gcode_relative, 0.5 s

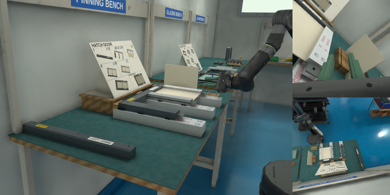R 680 356 911, 99 -13 -11, 0 -63 78, 28. Base. Camera 400 1771 1202, 41 -87 -28, -90 -44 4

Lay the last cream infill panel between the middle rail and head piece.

G91 G1 X18.1 Y-61.9 Z-3.2 A20.0 B0.3 C-0.3 S27.8
